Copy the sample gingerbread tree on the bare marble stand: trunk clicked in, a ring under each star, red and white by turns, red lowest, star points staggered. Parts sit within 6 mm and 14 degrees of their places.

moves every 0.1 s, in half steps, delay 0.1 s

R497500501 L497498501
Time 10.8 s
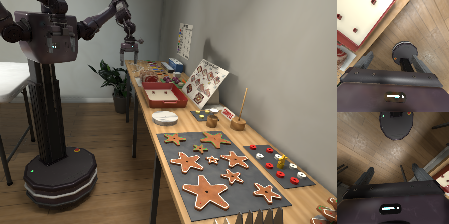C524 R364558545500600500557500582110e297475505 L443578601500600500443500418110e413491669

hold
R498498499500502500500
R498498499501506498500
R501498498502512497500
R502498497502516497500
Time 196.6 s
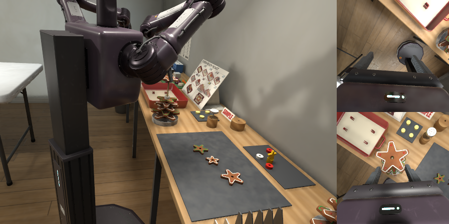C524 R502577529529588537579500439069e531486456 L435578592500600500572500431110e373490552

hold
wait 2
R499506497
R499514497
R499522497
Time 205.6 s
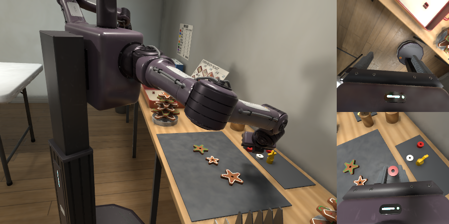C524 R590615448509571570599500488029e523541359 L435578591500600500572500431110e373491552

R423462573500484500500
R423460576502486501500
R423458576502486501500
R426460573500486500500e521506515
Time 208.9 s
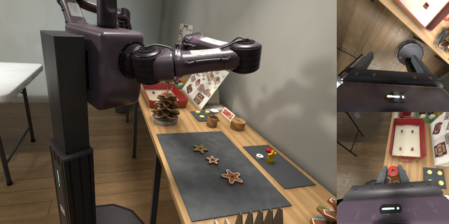C524 R506575537471571564591500542029e560523425 L435578592500600500572500431110e373491552

hold
hold
R499498497
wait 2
R498500496
R497502498
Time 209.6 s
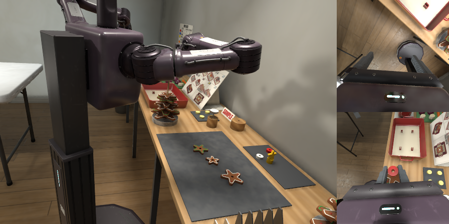C524 R506575537471571564591500542029e560524425 L435578592500600500572500431110e373491552

R498504499
R499506497
hold
hold
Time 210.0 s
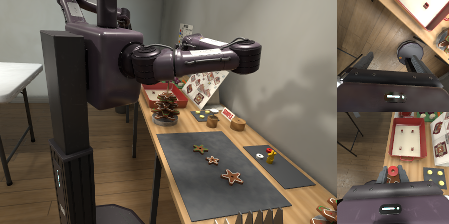C524 R506576537471571564591500542029e560524425 L435578592500600500572500431110e373491552

hold
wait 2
R502506497
R504516498
R502530497
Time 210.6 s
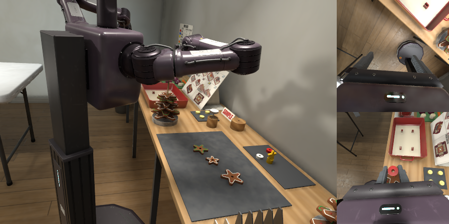C524 R506577537471571564591500542029e560525425 L435578592500600500572500431110e373491552

R501544496e502516504
R499566497e504522505
R499578497e504536508
R499562497e504532505
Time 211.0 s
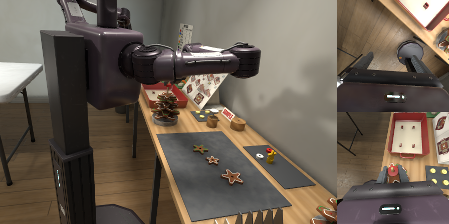C524 R506590537471571564591500542029e561530426 L435578592500600500572500431110e373491552

R499538497500500500513
R501518496
hold
hold
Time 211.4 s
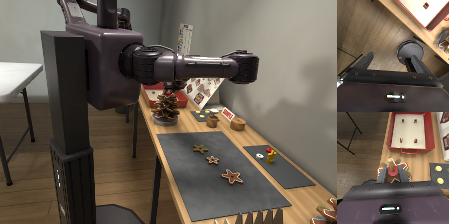C524 R506597537471571564591500542029e561533426 L435578592500600500572500431110e373491552

R499500497
hold
hold
hold
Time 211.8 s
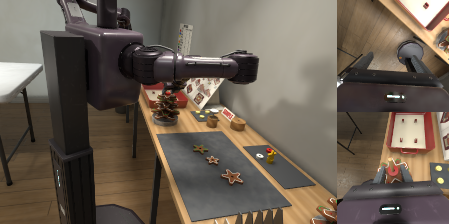C524 R506597537471571564591500542042e561533427 L435578592500600500572500431110e373491552

R506488480
R517478458500500500530
R530468436
R538464420
